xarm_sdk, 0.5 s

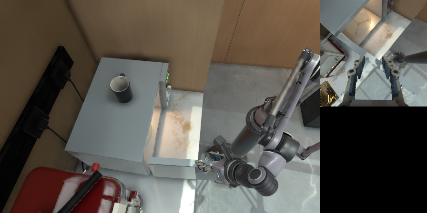R 427 7 334, 5 -55 -83, -99 10 -13, 48. Camera 618 83 1025, -23 -43 -87, -82 58 -6
arm.set_servo_cartesian([427.1, 7.5, 334.2, -171.0, -32.4, -100.7])
arm.set_gripper_position(385)

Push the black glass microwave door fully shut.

arm.set_servo_cartesian([399.3, 118.7, 290.3, -175.1, -23.9, -112.3])
